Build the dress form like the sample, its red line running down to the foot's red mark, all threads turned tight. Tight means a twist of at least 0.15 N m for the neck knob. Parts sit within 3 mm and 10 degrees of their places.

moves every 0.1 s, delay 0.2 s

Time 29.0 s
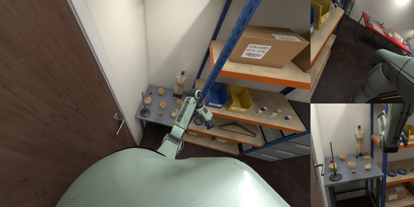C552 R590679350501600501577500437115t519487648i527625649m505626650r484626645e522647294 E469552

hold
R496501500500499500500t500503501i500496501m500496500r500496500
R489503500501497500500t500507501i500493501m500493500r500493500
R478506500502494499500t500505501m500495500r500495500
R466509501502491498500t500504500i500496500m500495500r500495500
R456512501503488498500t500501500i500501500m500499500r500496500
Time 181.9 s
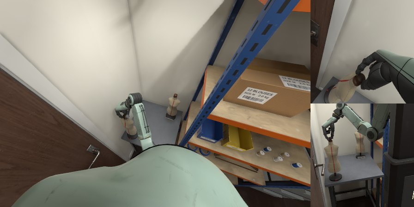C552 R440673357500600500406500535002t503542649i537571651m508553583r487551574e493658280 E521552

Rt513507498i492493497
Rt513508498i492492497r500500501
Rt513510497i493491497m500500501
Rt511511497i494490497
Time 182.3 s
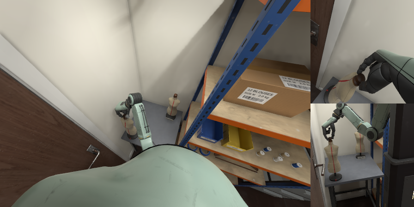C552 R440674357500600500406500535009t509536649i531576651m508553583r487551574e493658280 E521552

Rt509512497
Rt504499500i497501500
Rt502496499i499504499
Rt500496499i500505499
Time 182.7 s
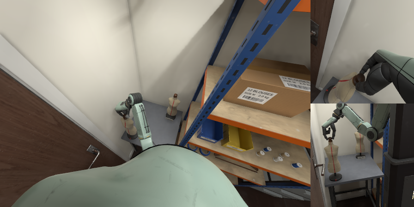C552 R440674357500600500406500535013t518533650i521578651m508553584r487551575e493658280 E521552

Rt495497500i505503500
Rt487501500i512499500
Rt483507500i517493500
Rt484510500i514491500
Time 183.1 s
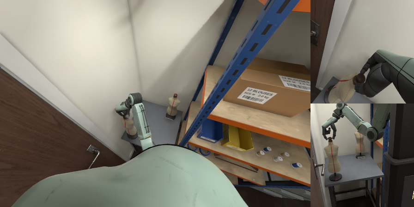C552 R440673357500600500406500535020t519529649i522583650m508553584r487551575e493658280 E521552

Rt493510500i506491500
Rt503511500i498490499
Rt509512499i494488497
Rt510507500i494491498
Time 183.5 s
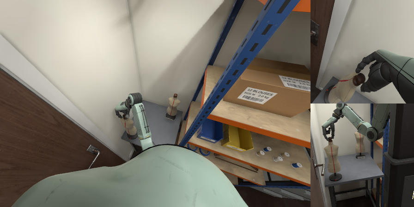C552 R440673357500600500406500535007t500538649i540575651m508553584r487551575e493658280 E521552

Rt510506500
Rt510505499i494493497
Rt511506499i493493497
Rt512506498i492493497
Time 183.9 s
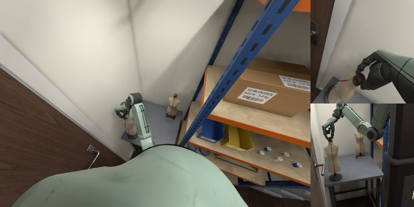C552 R440673357500600500406500535003t504541649i536572651m508553584r487551575e493658280 E521552

Rt513507498i492493497
Rt513509497i493492497
Rt512510497i493491497
Rt511511497
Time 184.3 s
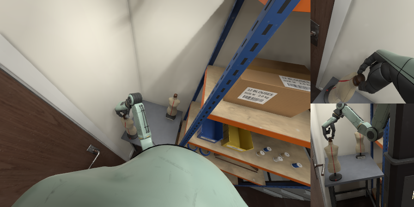C552 R440673357500600500406500535010t510536649i529576651m508553584r487551575e493658280 E521552

Rt505500500i496501500
Rt502497500i498503500
Rt501496500i499505500
R500500499t498497499i503503499
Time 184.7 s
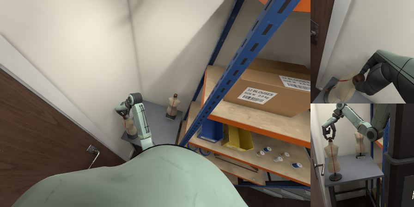C552 R440674357500600500406500535014t519533649i521579651m508553584r487551575e493658280 E521552

Rt490500499i510500499
Rt484505500i516495500
Rt483509500i516492500
Rt490509500i510491500
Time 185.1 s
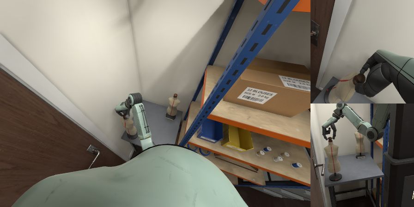C552 R440674357500600500406500535019t516530649i524583650m508553584r487551575e493658280 E521552

Rt499510499i501491499
Rt507511499i495489498
Rt509511499i493489497
Rt510506500i495492498
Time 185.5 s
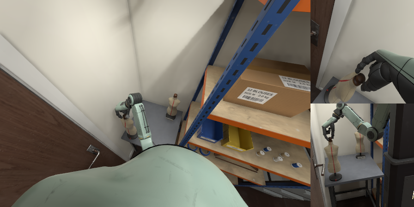C552 R440674357500600500406500535004t501539649i540573650m508553584r487551575e493658280 E521552

Rt510506500i495493498
Rt511505499i494493497
Rt512506499i492493497
Rt513506498i492493497
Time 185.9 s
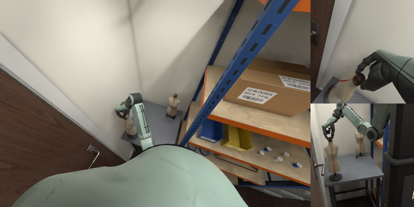C552 R440673357500600500406500535003t504541649i537572651m508553584r487551575e493658280 E521552

Rt514508498i492492497
Rt513510497i492491497
Rt512511497i494490497
Ri496489497
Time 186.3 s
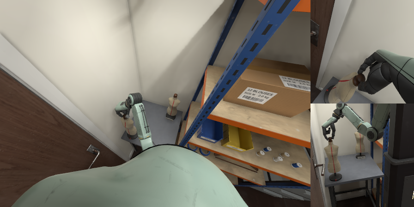C552 R440673357500600500406500535011t512535649i529577651m508553584r487551575e493658280 E521552

Rt503499500i498502500
Rt501496500i499505500
Rt499496500i501505500
Rt493498500i507502500
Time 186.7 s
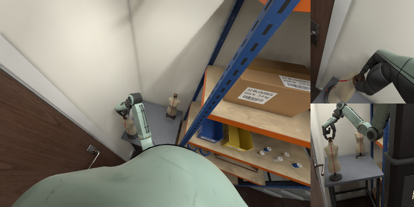C552 R440674357500600500406500535014t520533649i520579651m508553584r487551575e493658280 E521552

Rt486502500i514497500
Rt482507500i517492500
Rt486509499i512491499
Rt495510499i504491499
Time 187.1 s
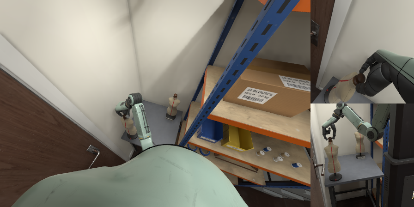C552 R440674357500600500406500535019t513530650i528583651m508553584r487551575e493658280 E521552

Rt505511499i497490498
Rt509512499i494488498
Rt510507500i494492498
Rt510506500
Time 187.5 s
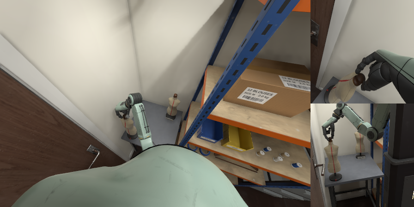C552 R440674357500600500406500535002t502541649i538571650m508553584r487551575e493658280 E521552

Rt511506499i494493497
Rt511506499i493493497
Rt512507498i492493497
Rt513508498i492493497
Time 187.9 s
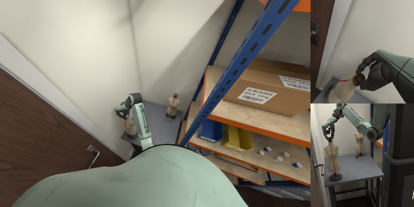C552 R440673357500600500406500535004t505540649i535572651m508553584r487551575e493658280 E521552

Rt513509497i493492497
Rt512510497i494490497
Rt510511497i495489497
Rt504499500i496501500
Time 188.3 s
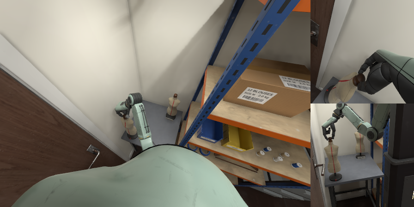C552 R440673357500600500406500535012t513535649i526578651m508553584r487551575e493658280 E521552

Rt502497500i498504500
Rt501496500i500505500
Rt496497499i504503499
Rt489500500i511499500
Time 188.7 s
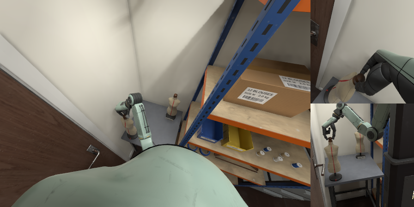C552 R440674357500600500406500535016t519532649i520581651m508553584r487551575e493658280 E521552

Rt483506500i517494500
Rt484509500i516491500
R500500500t491510499i508491499
Rt501511499i499490499
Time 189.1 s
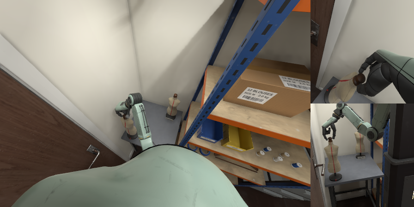C552 R440674357500600500406500535017t509531649i531581651m508553584r487551575e493658280 E521552

Rt508512499i494489498
Rt509511499i493489497
Rt510506500i495492498
Rt511505500i495493498
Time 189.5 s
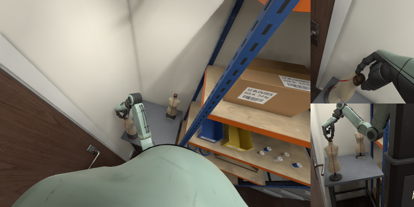C552 R440674357500600500406500535001t502542649i538571650m508553584r487551575e493658280 E521552

Rt512505499i494493497
Rt513506499i493493497
Rt513507498i491493497
Rt514508498i492492497
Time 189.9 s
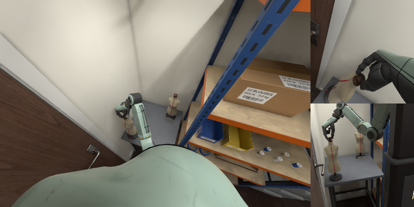C552 R440673357500600500406500535005t505539649i535573651m508553584r487551575e493658280 E521552

Rt513510497i492491497
Rt511511497i494490497
Rt509512497
Rt502498499i498502499
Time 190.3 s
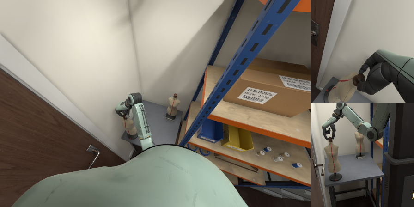C552 R440674357500600500406500535012t515534650i525578651m508553584r487551575e493658280 E521552

Rt501495499i500505499
Rt498496500i502504500
Rt492498500i508501500
Rt485504500i515496500
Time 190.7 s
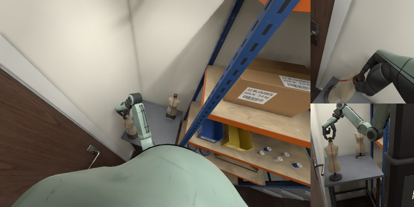C552 R440674357500600500406500535016t520532649i520581650m508553584r487551575e493658280 E521552

Rt483508500i517492500
Rt488510500i512491500
Rt497510500i503491500
Rt505512499i495489498
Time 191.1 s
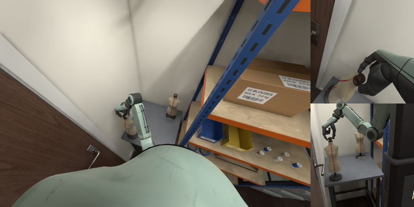C552 R440674357500600500406500535014t505533649i535579651m508553584r487551575e493658280 E521552

Rt509512499i492488497
Rt510507500i494492498
Rt510505500i495493498
Rt511505499i494493497
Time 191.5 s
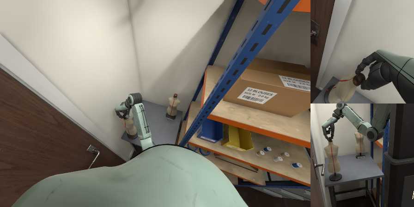C552 R440674357500600500406500535001t502542649i537571651m508553584r487551575e493658280 E521552

Rt512506498i493493496
Rt512507498i492493497
Rt513508498i492492497
Rt513509497i493491497
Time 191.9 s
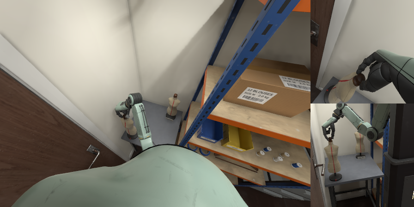C552 R440674357500600500406500535007t507538649i533574651m508553584r487551575e493658280 E521552

Rt512511497i494490497
Rt510512497
Rt504499500i497501500
Rt501496500i499504500
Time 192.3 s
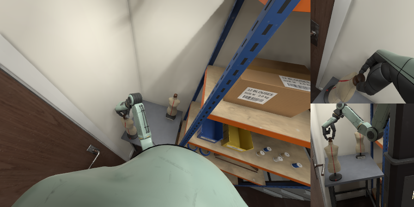C552 R440674357500600500406500535013t517533649i523578651m508553584r487551575e493658280 E521552

Rt500496499i500505499
Rt494497499i505502499
Rt487502500i512499500
Rt482507500i516494500
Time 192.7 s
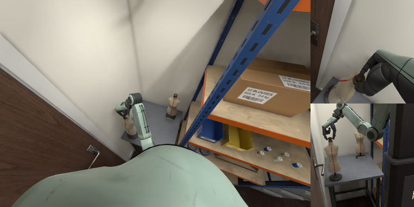C552 R440674357500600500406500535018t520530649i521582651m508553584r487551575e493658280 E521552

Rt485509500i515491500
Rt494510500i507491500
Rt503511500i498490499
Rt509512499i493488498
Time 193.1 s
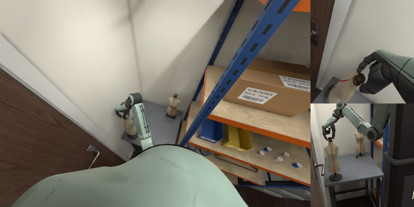C552 R440674357500600500406500535012t502535649i538578650m508553584r487551575e493658280 E521552

Rt510507500i494491498
Rt510506500i495493498
Rt510506499i494493497
Rt511506499i493494497
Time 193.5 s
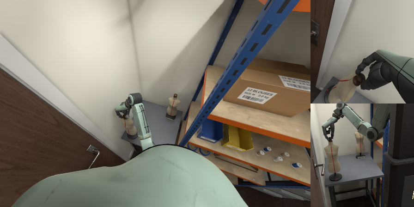C552 R440674357500600500406500535002t503541649i537571651m508553584r487551575e493658280 E521552

Rt512507498i492493497
Rt513508498i492493497
Rt513509497i493492497
Rt512510497i494490497
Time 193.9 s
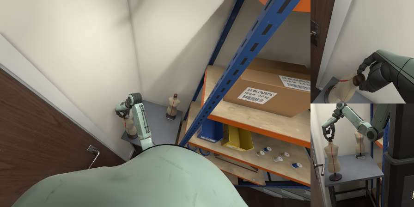C552 R440674357500600500406500535008t508537650i532575651m508553584r487551575e493658280 E521552

Rt510511497i495489497
Rt505500499i496501499
Rt502497499i498503499
Rt501496499i500505500
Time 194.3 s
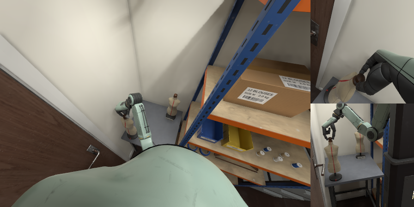C552 R440674357500600500406500535013t518533650i522578651m508553584r487551575e493658280 E521552

Rt497497500i503503500
Rt490500500i510500500
Rt483505500i515495500
Rt483509500i516492500
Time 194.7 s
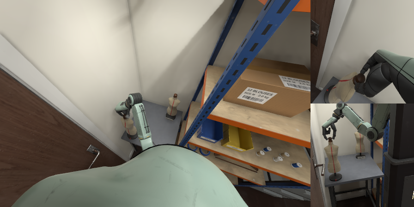C552 R440674357500600500406500535019t520530649i521583651m508553584r487551575e493658280 E521552

Rt490509500i510491500
Rt499510500i501490499
Rt507512499i495489498
Rt509511499i493489497
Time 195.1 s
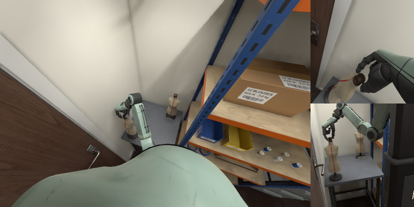C552 R440674357500600500406500535009t500537649i540576651m508553584r487551575e493658280 E521552

Rt510506500i495493498
Rt510505500i494493498
Rt511505499i494494497
Rt512506498i493494497
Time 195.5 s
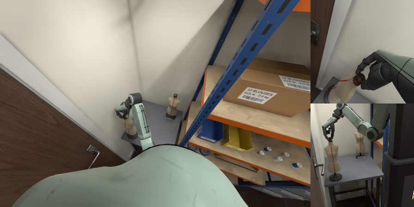C552 R440674357500600500406500535001t503542649i537571650m508553584r487551575e493658280 E521552

Rt513507498i492493497
Rt513508497i492492497
Rt513509497i493491497
Rt512511497i495490497
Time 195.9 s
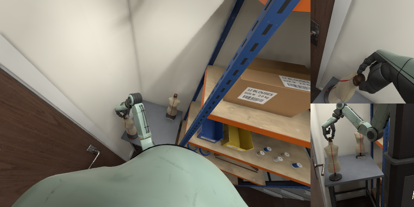C552 R440674357500600500406500535009t509536649i531576651m508553584r487551575e493658280 E521552

Ri497489497
R501500499t503499500i497502500
Rt501496500i499505500
Rt499496500i501505500
